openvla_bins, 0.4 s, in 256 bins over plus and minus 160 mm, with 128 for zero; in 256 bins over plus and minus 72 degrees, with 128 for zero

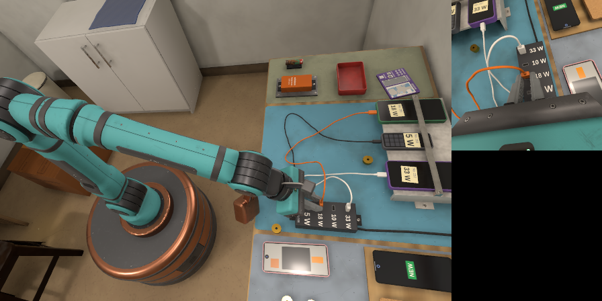R 232 135 673, 80 38 46, -14 87 -47, 15. Camera 1568, -24 -50 -84

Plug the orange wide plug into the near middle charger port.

130 131 134 128 128 128 0
